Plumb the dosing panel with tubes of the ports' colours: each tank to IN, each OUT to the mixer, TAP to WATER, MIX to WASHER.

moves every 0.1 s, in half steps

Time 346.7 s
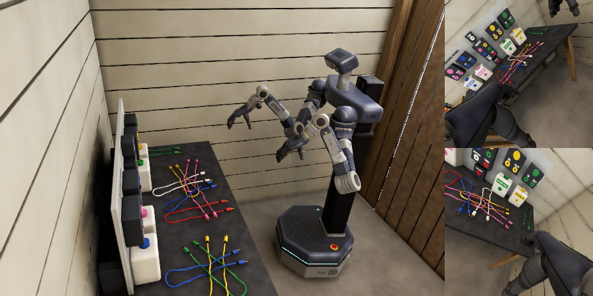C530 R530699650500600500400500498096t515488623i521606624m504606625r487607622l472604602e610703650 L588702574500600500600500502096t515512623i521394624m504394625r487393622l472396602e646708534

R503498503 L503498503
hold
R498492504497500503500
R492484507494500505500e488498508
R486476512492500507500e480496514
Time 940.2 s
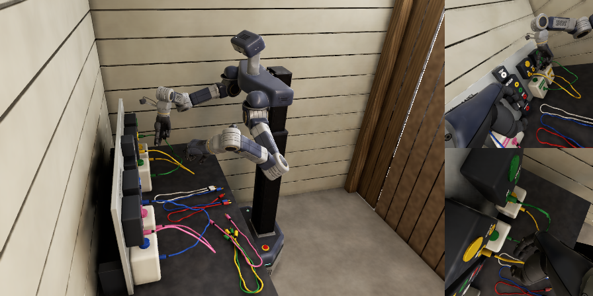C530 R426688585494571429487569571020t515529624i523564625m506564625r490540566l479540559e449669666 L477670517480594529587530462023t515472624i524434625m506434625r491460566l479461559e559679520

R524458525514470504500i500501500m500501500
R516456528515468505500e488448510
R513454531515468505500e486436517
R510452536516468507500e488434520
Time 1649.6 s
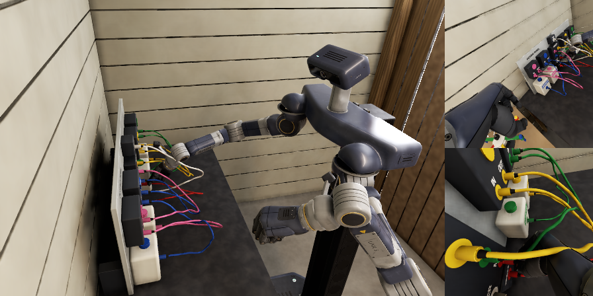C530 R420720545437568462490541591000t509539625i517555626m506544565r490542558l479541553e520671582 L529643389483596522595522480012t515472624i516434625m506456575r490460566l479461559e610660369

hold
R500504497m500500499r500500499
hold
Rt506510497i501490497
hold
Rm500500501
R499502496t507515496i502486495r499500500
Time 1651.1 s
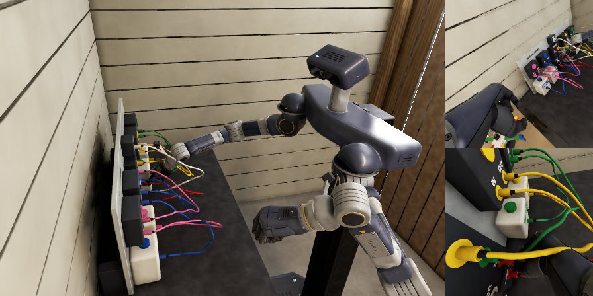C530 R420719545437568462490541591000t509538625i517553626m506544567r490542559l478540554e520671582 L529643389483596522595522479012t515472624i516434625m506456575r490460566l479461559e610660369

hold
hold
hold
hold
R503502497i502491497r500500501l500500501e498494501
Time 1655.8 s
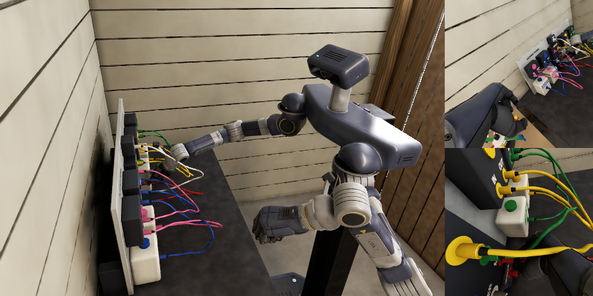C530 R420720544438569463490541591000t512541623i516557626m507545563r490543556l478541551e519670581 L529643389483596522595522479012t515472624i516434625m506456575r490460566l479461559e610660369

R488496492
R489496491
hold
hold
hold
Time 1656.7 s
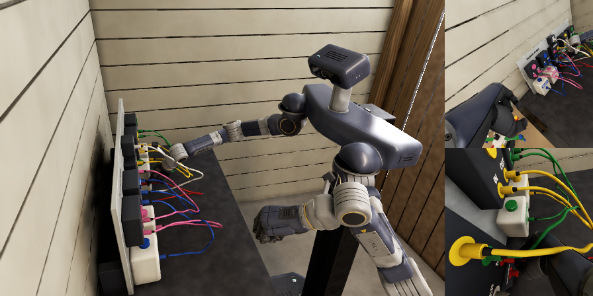C530 R419720544438569463491541591000t510543623i516559626m507545563r490543556l478541551e518670580 L529643389483596522595522479012t515472624i516434625m506456575r490460566l479461559e610660369

hold
hold
R479494481t509529485i508463480
R476492478t509531483i508461478
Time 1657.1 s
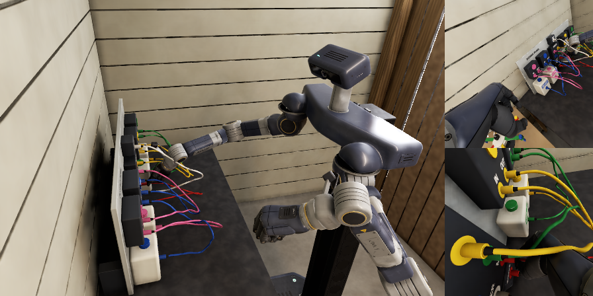C530 R419720544438569464492541591000t510543622i516559626m507545563r490543556l478541551e517670579 L529643389483596522595522479012t515472624i516434625m506456575r490460566l479461559e610660369

R474490475t510531483
R471490475498496504500
R471492475
hold
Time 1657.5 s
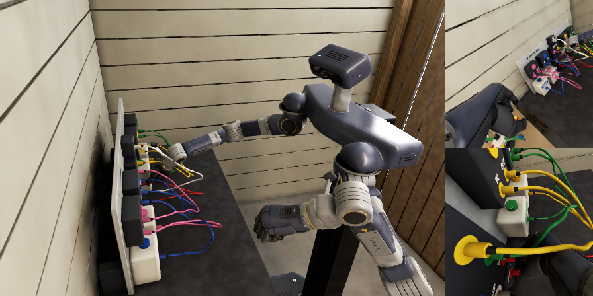C530 R419720543438570464493541591000t509546621i515561627m507545563r490543556l478541551e516669578 L530642389482596522595522479012t515472624i516434625m506456575r490460566l479461559e610660369

R472492477
hold
Rt510529483i509457476
R471492475t510530482i509456475
R469492474
R469492474
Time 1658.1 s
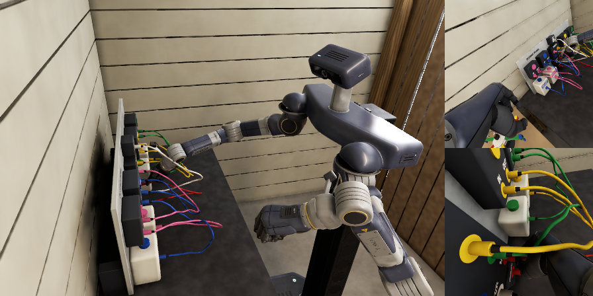C530 R418719542438569464493541591000t510547621i515562627m507545563r490543556l478541551e516669577 L530643389482596522595522479012t515472624i516434625m506456575r490460566l479461559e610660369

R474494475
hold
hold
hold
hold
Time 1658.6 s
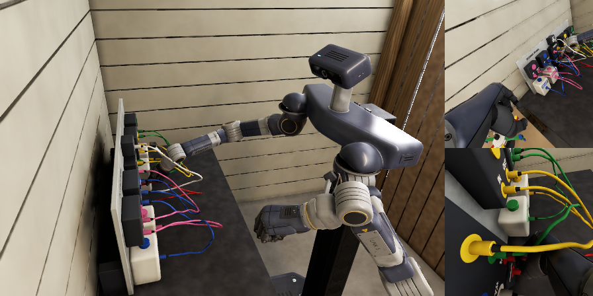C530 R418719542438570465494541591000t510547621i515562627m507545563r490543556l478541551e515669577 L530643389482596522595522479012t515472624i516434625m506456575r490460566l479461559e610660369

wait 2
R477496480t509527485i509457477
R481498484t509524487i508460480
R487498490t508521489i507463482e500494506
R493500498t508520491i507465484
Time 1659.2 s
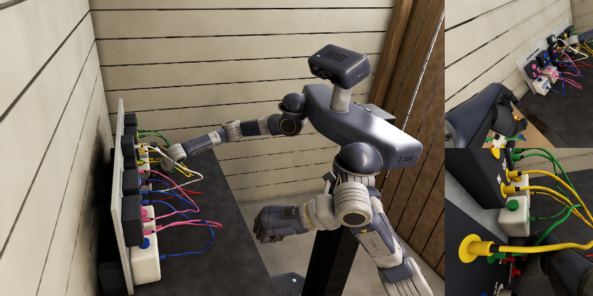C530 R418719542437569464492541591000t510546621i515562627m507545563r490543556l478541551e516669578 L530643389483596522595522480012t515472624i516434625m506456575r490460566l479461559e610660369

R497502503t507519491i506467485
R502502506t507518492i506468486
R507502508i506470487
R509502508t506519491i505471487m500501500
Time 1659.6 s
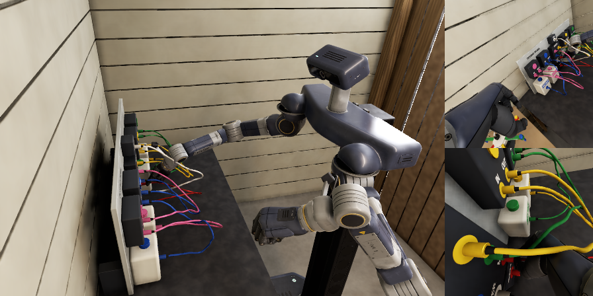C530 R419720543437568462490541591000t512543623i516558626m507545563r490543556l478541551e518670580 L529643388483596522596522480012t515472624i516434625m506456575r490460566l479461559e610660369

R511500507t505517493i504475490
Rt505514495i504479492
R510498505t504517493i503477490
Rt504520492i502475489
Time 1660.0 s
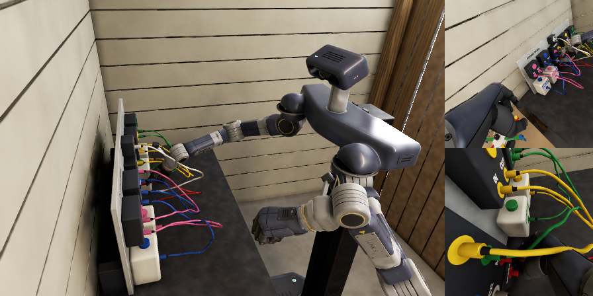C530 R419720544437568462490541591000t515541624i520558627m507545563r490543556l478541551e519670582 L529643388483596522595522480012t515472624i516434625m506456575r490460566l479461559e610660369

Rt503521491i500474488
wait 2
Rt503522491
R507498505t503519492i504478490m500499501
R503498503t502508496i502488495m500499505r500500503l500500502
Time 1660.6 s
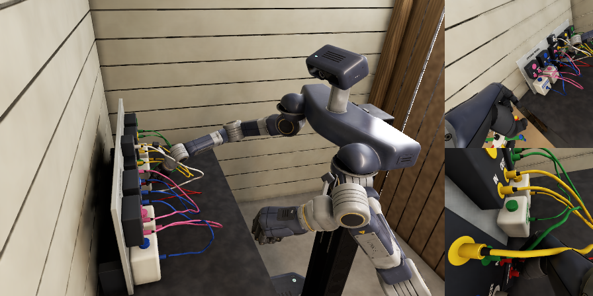C530 R419720544437568462489541591000t514541624i516557626m507545563r490543556l478541551e519670582 L529643388483596522595522480012t515472624i516434625m506456575r490460566l479461559e610660369

Rt501495500i500501499m499499508r500497506l501497505
R503498503t501491501i500506500m499499509r500498505l501498505
R505498503498500501500t501491501i499506500r500499503
R508496503497500503500i499506500r500500502l500500502
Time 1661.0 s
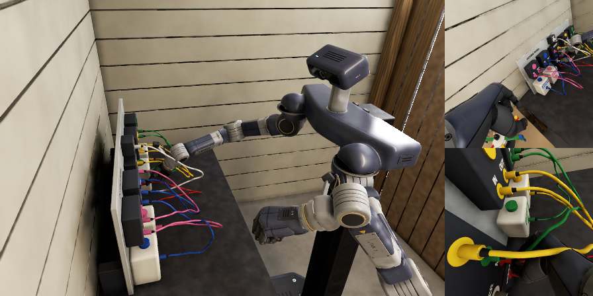C530 R420720544437567462489541590006t515532625i516562626m506544573r490541562l479539556e519670582 L529643388483596522595522479012t515472624i516434625m506456575r490460566l479461559e610660369

R514498507495498507500t500497500i499502500m500500502r500500502l500500502
R519498510493498511500t499500500r500500502
R525496510493498511500t500501500r500500502l501500502
R529494509491498511500r500500502e533514527
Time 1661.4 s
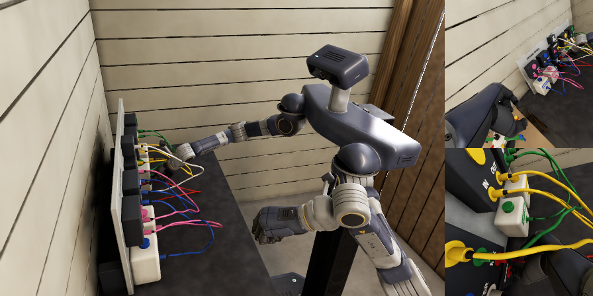C530 R424719545433561458485545588008t515531625i515563626m506544574r490541564l479539559e525674586 L529643389483596522595522479012t515472624i516434625m506456575r490460566l479461559e610660369

R532492510489500509500e536514527
R535490507487500509500e539518524
R537490503485500507500e544528518
R541488502487502506500e549540508
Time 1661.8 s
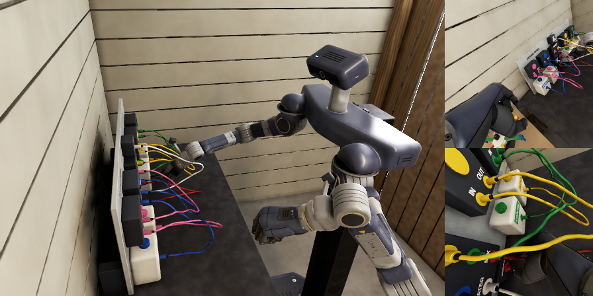C530 R431717546429552453482552584007t515531625i515563626m506544574r490541565l479539559e534678592 L529643389483596522595522480012t515472624i516434625m506456575r490460566l479461559e610660369

R544486499487502506500e549540502
R547486497485502505500e550538500
R550488494486502502500e550542491
R553488494489502499500e549538490
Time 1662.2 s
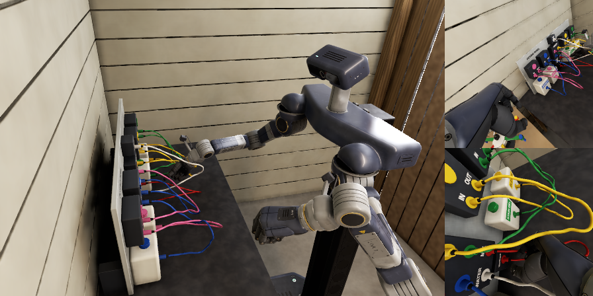C530 R441714545427546449483560578007t515531625i515563626m506544574r490541565l479539559e546687591 L529643389483596522595522479012t515472624i516434625m506456575r490460566l479461559e610660369

R556486497490500498500e546526498
R557486499492500499500e545516503
R554486501494500500500
R551486507499498498500
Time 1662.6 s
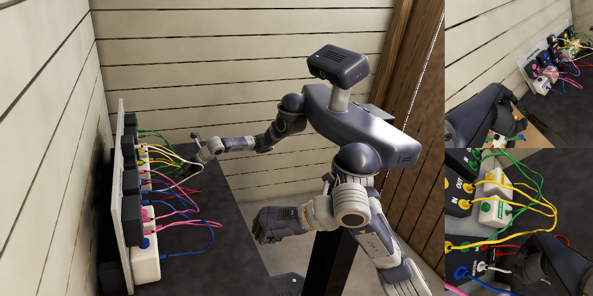C530 R453711545427544447483564575007t515531625i515563626m506544574r490541565l479539559e556692591 L529643389483596522595522479012t515472624i516434625m506456575r490460566l479461559e610660369

R543488508
R532492507500498497500
R520494504
R510498502
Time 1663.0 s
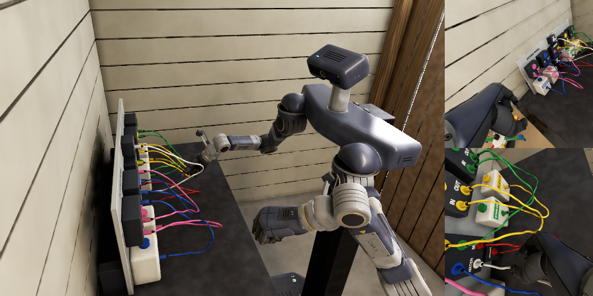C530 R459709546429545446483564575007t515531625i515563626m506544574r490541565l479539559e562693592 L529643388483596522595522479012t515472624i516434625m506456575r490460566l479461559e610660369

R504500502
Re497496505
hold
hold
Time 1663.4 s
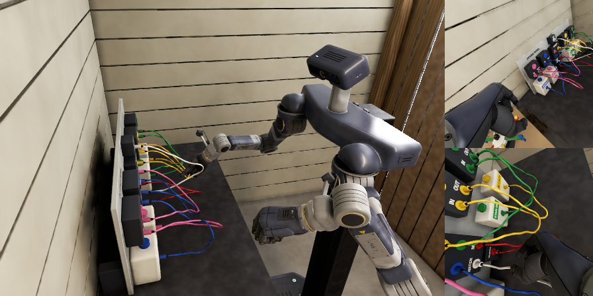C530 R459709546429545446483564575007t515531625i515563626m506544574r490541565l479539559e562693593 L529643388483596522595522480012t515472624i516434625m506456575r490460566l479461559e610660369

hold
hold
R514496504
R528492508500498500500
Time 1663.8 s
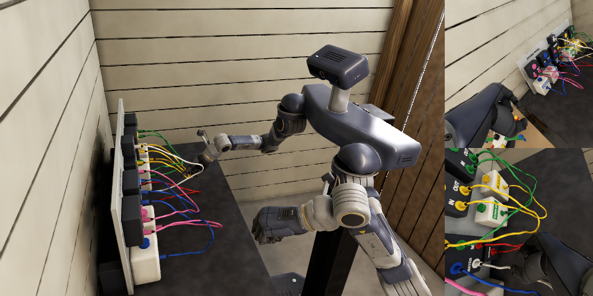C530 R461709546429545446483564575007t515531625i515563626m506544574r490541565l479539559e563693593 L529643388483596522595522480012t515472624i516434625m506456575r490460566l479461559e610660369

R544486512500496497500e535496510
R557482514500496497500t500499500e544490515
R567480519503496497500e556488516
R569482522505494496500t500497500i500502500e560486515
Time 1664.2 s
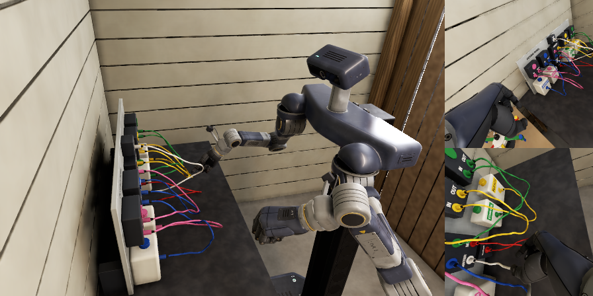C530 R474705550431547445482563576008t515530625i515563626m506544574r490541565l479539559e573691595 L529643389483596522595522479012t515472624i516434625m506456575r490460566l479461559e610660369

R559484520503494497500e556482516
R548486517504496499500e537440550
R541488515506496500500e517376588
R544490518504496499500t500495500i500506500e507332594
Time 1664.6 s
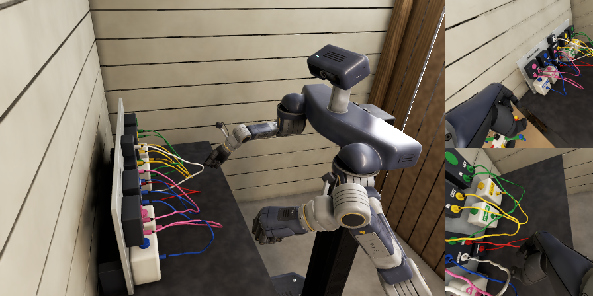C530 R483703553433549444480561577011t515528625i515565626m506544574r490541565l479539559e582677606 L529643388483596522595522480012t515472624i516434625m506456575r490460566l479461559e610660369

R548490519506496498500e500316574
R549490521506494498500e499314545
R547490518506494498500t500496500i500504500e497336518
R532494512t500495500i499504500e498398504
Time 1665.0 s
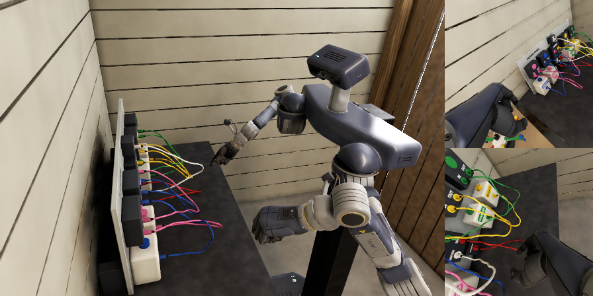C530 R493701557436553444479558579019t515523625i515571626m506544574r490541565l479539559e583639617 L529643389483596522595522479012t515472624i516434625m506456575r490460566l479461559e610660369

R512496505e500462500
hold
Ri500501500
hold
